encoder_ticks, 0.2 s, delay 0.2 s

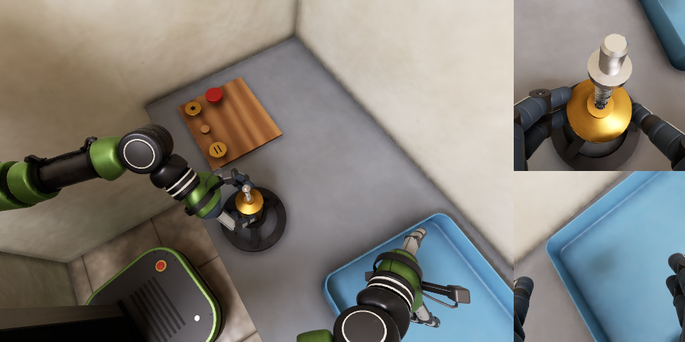R joints 24 8 90 44 -48 84, 654 -432 973, 57 -36 -74, -69 -69 -21, 126, tips 0 -75 146, 12 74 147, -12 74 147. L joints -29 2 96 46 -67 65, 515 -108 944, 57 -34 -75, -53 -85 -1, 52, tips 0 35 145, 12 -34 146, -12 -34 146. Torso joints 734. Base. Camera 428 -285 1522, 24 34 -91, 75 -66 -5
2325,2142,3073,2552,1500,3009,126,0,-75,146,12,74,147,-12,74,147,1717,2072,3138,2567,1286,2786,52,0,35,145,12,-34,146,-12,-34,146,734,0,0,2048

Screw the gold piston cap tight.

2325,2142,3073,2552,1499,3009,126,0,-75,146,12,74,147,-12,74,147,1829,2296,2837,2648,786,2294,37,0,18,141,12,-21,144,-12,-21,144,734,0,0,2048
